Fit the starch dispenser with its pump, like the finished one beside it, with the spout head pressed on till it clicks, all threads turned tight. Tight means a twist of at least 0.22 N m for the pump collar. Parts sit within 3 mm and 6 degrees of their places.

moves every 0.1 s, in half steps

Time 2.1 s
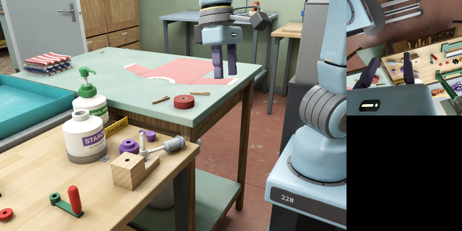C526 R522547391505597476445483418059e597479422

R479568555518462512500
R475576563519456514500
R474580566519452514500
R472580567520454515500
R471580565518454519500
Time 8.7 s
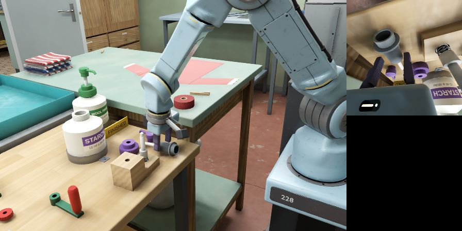C526 R486614436491599507445501417047e538501403

R529462476519498507500e556472458
R537482465528496510500e555482442
R539492462529496512505e553492428
R541496465529496512500e548502417
R543502467531496510500e547514406
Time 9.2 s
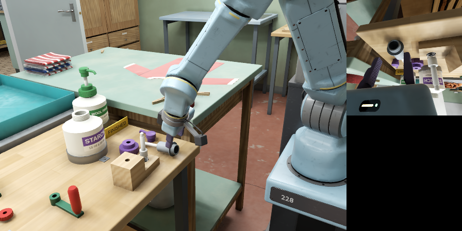C526 R496607427481594529447515417052e553497387

R533504473526498509500e538522417
R522506483517500508500e525522437
R513504494508500504500e512514463
Re503506486
hold
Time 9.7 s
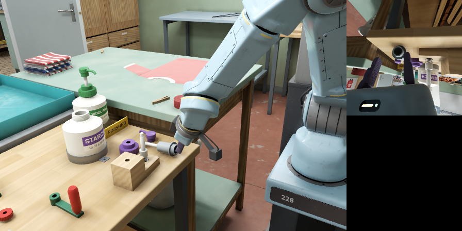C526 R502608423476588542446524419052e559501373

hold
hold
R497506502
R494512509
R490520517502498499500
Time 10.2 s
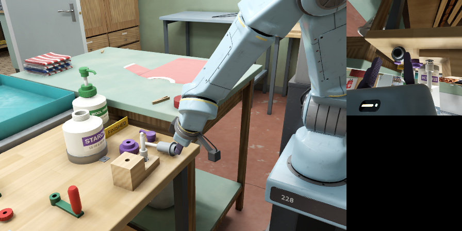C526 R501609425476588542447524419052e557501373

R486524522
R486526522
R487524521
R492518517
R494510513
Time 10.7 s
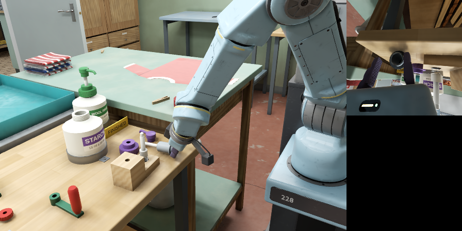C526 R498615430476588542447525419052e548505376

hold
hold
R500500500500500500460
R500500500500500500460
R500500500500500500460
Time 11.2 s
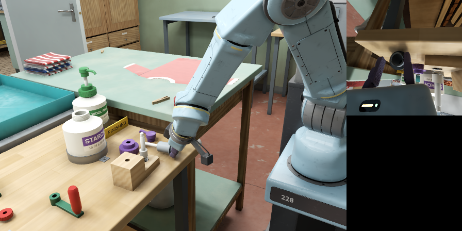C526 R497616430476588542447524419037e547505377

R500500500500500500460
R500500500500500500470
hold
hold
hold
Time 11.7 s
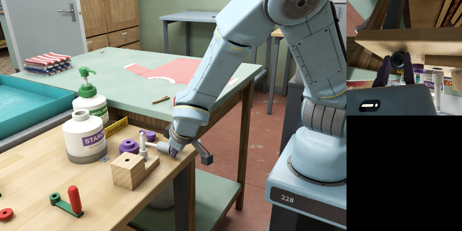C526 R497616430476588542447524419028e547505377

R500490500
R500476500499502498500
R498454501499504498500
R496436501498508497500
R487432502492522491500
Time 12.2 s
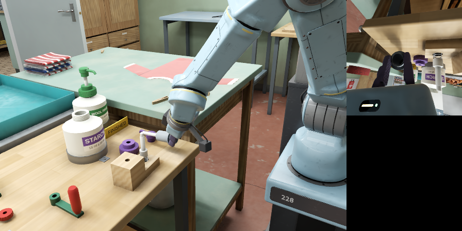C526 R497604430480589541444524421028e554501378

R475434502484538487500
R471450503481544486500
R472462502480546485500
R469470501478546486500
R467472501476546490500
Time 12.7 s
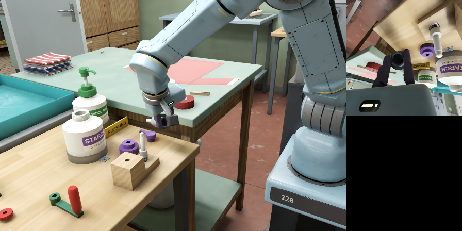C526 R489592431507596527418520446028e549500384

R468474500476546492500
R467472501474548493500
R466474499475546495500
R466472499474546498500
R466472499474546501500
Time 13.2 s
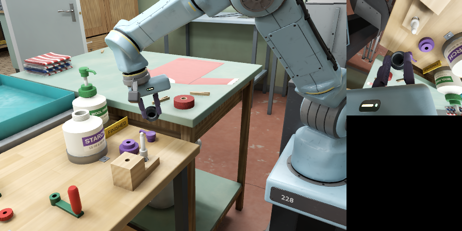C526 R480584430516599498403516482028e539503393

R464472500472548502500
R461472500473548503500
R461472500474546505500
R461470500477546508500
R460470501476546511500
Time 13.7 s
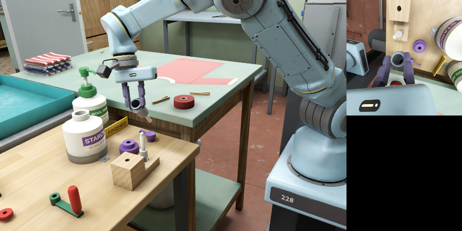C526 R469576430504595470403511522028e534505402

R461470500476546511500
R461470502477546513500
R459470503480546516500
R457470505481546518500
R457470505482546519500
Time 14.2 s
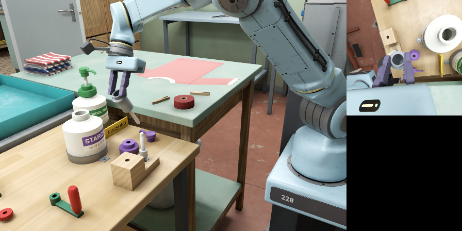C526 R458568431475586456420507560028e533505404

R459468503483548521500
R460468505486546522500
R458468506488546522500
R458470509490546524500
R460470508491546526500e506510455
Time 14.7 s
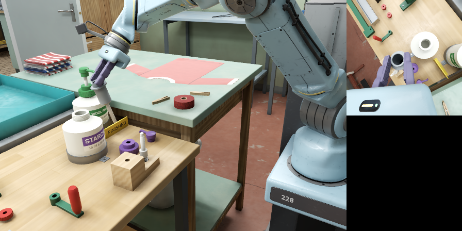C526 R447559433440572464452503587028e536504397

R459470511493546526500
R461470510497546524500
R466472511498542523500
R472478509499534520500
R480484506500524514500
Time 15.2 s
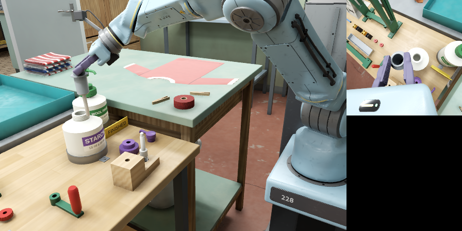C526 R438552435418556488486501599028e536509384

R488488503501516509500
R495494503
R498500501501502502500
hold
hold
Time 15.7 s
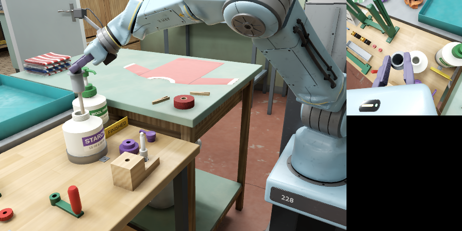C526 R436551435416554493491499600028e536511381

hold
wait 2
R495502511
R488502522
R480506535499502498500
R476508543e464518529
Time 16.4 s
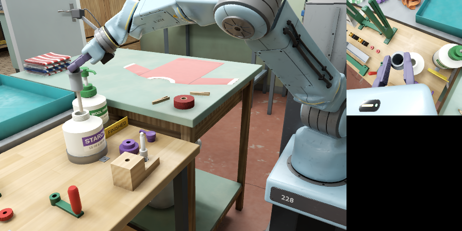C526 R433551441416554493492500600028e533512385

R481514537e468520524
R488522522
R496532508
R498544501
R500554500
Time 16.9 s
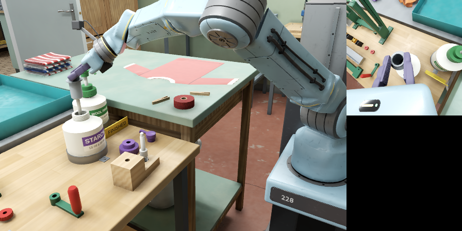C526 R431560445416554493492500600028e527517388

R500562500
R500552500
R502536499
R500528500e487518494
R500530500
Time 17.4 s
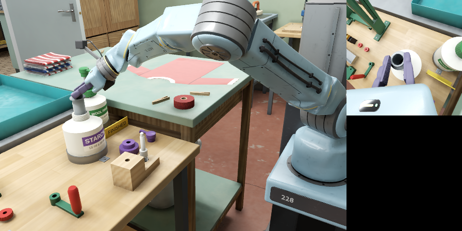C526 R431571445416554493492500600028e523522386

R500540500
R502546499
R500540500
R500530500
R500522500
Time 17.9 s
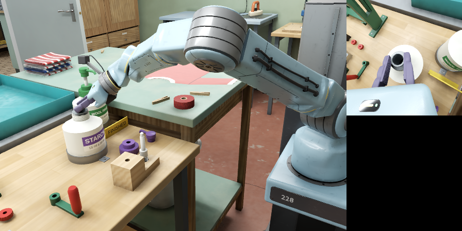C526 R431582445416554493492500600028e519527386

R500514500
R500508500
hold
hold
R500510500499500498519
hold
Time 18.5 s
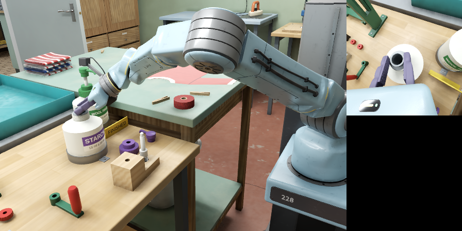C526 R431583445416553493492500600037e519528386

hold
hold
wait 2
R502496506
R507486510502498499497
R528470503500496500500
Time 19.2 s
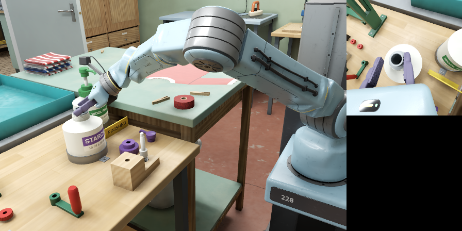C526 R432582446416554493491500600047e519527387

R553462489499490498500e536452500
R577474475501480497500e547442502
R595492463501472497500e554434509
R604500454501468497500e559430516
R604504454499466496500e559434523
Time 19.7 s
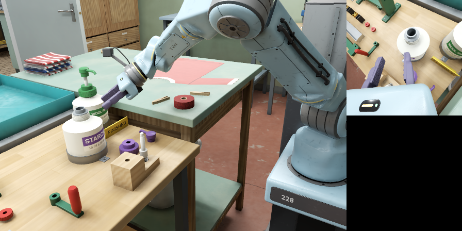C526 R450576440419555480476500597044e532511388

R604512454499466496500
R599520458502466496500
R575540461502468496500
R545556470499472496500
R522552478501480497500
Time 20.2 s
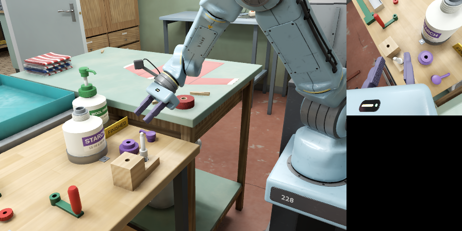C526 R475585428431558456446500584044e540502396

R509532484501488497500
R502516492499494498500
hold
hold
hold
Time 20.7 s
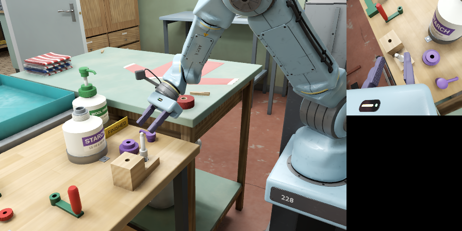C526 R476589426434558452441501581044e537504397

hold
R499506496
R499514491
R498524487503500501500
R498532482
R495534482
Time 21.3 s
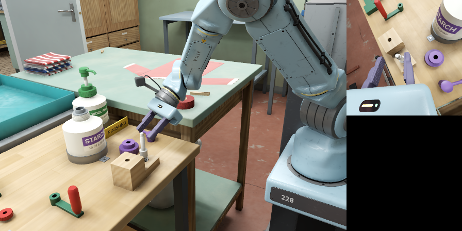C526 R476594424434559453441500581044e534507395

R493532486
R495524489
R497516492
hold
hold
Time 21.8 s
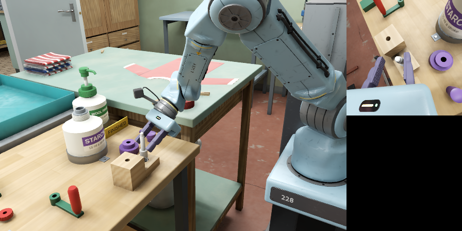C526 R474600421434559453441499581044e531511393

hold
R502500499500500500460
R502500499500500500460
R500500500500500500460
R500500500500500500467
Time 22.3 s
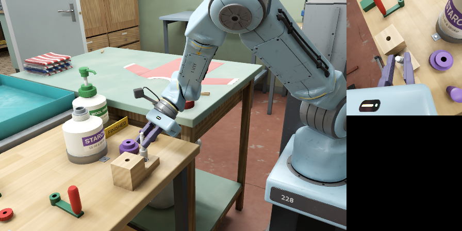C526 R474599421434559453441499581013e531510393

hold
R500500500
hold
hold
hold
hold
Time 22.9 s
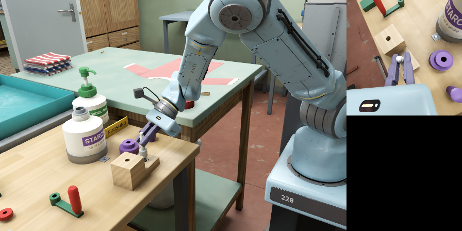C526 R474599421434559453441499581010e531510393

R500490500
R500478500
R500456500
R497438499e543464495
R488424503500504500500e549464491
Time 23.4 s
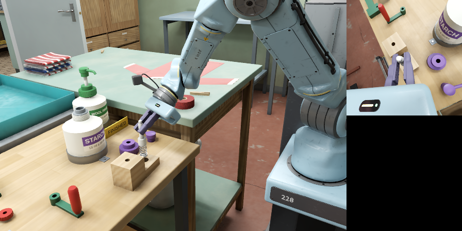C526 R474591421434559453441499581010e537505393

R472416509500510500500e550468488
R450424519500522500500
R427436527500530500500
R417448531500532500500
R417450534500534500500
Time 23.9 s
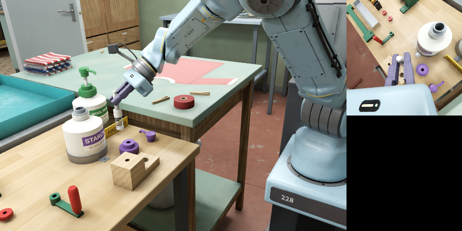C526 R459572427426559467459500591010e543503387

R416450532501536502500
R416452530501534502500
R425460529501530502500e464544476
R437470525501526502500e464542483
R456484517501518502500e473530492
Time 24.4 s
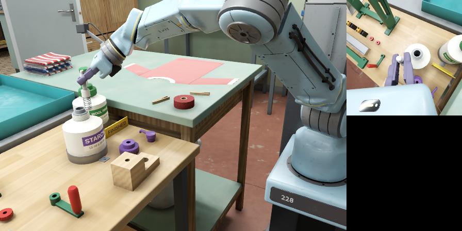C526 R438559435420559491488499599010e534514380

R472492512500510500500e481520496
R486500507500506500500
hold
hold
hold
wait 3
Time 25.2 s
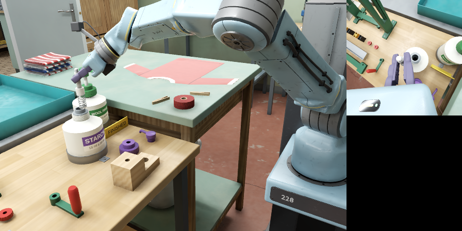C526 R435559436419559494492499600010e532516379

R501500502
hold
hold
hold
R494502509
R486502519
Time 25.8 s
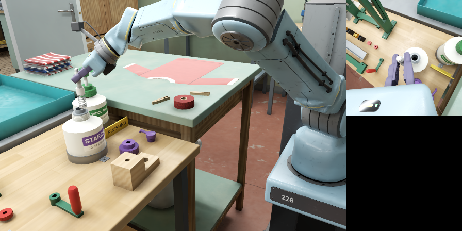C526 R435559437419559494492499600010e531517380

R480504528498498501500
R480506531
R485512524
R491516511
R498516504
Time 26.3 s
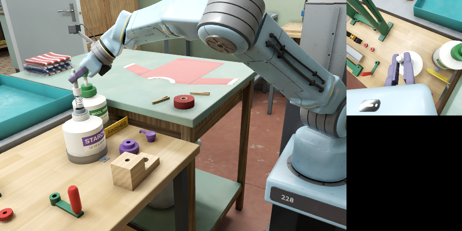C526 R431561443419558493491500600010e526519386

R498520501
R500530500
R500540500
R500542500
R500542500e486524493
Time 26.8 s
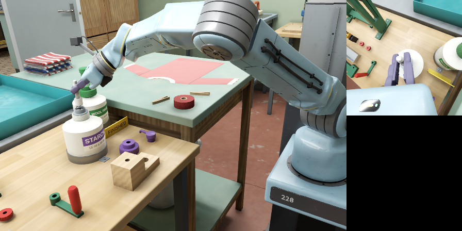C526 R430570443419558493491500600010e523522385

R500540500
R500530500
R501520502
R500516500
hold
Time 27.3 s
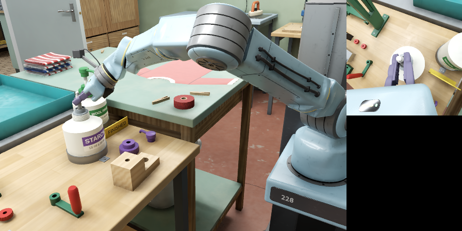C526 R430577443419558493491500600010e521526384

hold
R499506498502500499520
hold
R499504498500500500500
hold
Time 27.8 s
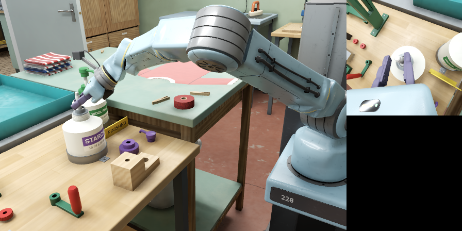C526 R430578443419558493491499600030e521527384

hold
hold
hold
R501494509
R507486517500500500530
R524472515499496498500
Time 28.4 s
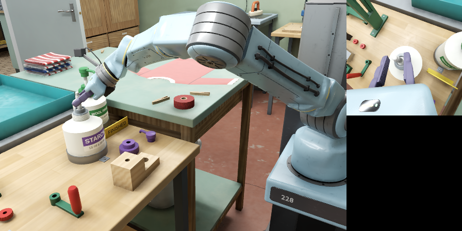C526 R432576445419558493491500600038e521526385

R543462503499490496500
R545474492502476492500
R536498485503460486500
R528512484505452482500
R525516483508448483500e494486552
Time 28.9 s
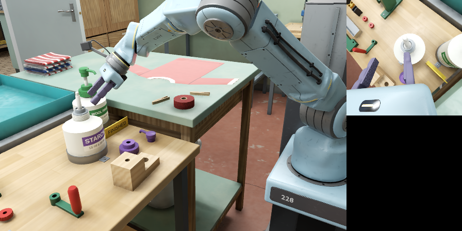C526 R442573443432567471461499592060e526515395

R525522483508448483500e489496548
R524524486508450483500
R524522486510450486500
R524522486513450487500
R525522488513450487500
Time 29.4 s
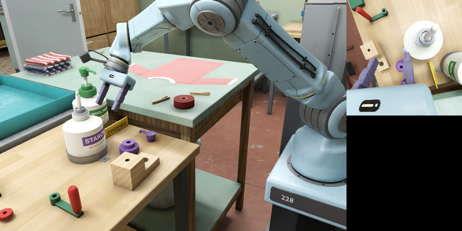C526 R449579439460579453423499564060e524514406

R525522488514450488500
R524522489515450490500
R525522490516452492500
R523522492516452494500
R523522492517450496500
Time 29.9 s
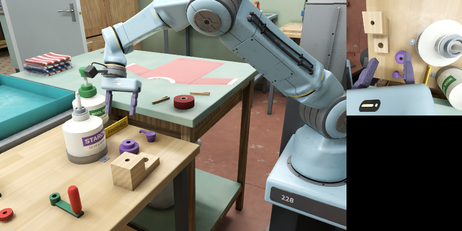C526 R455585436489588453402499522060e522514411

R523522492517450496500
R523522492518452498500
R522522493519452499500
R522520493518450502500e501500480
R521520495517450503500
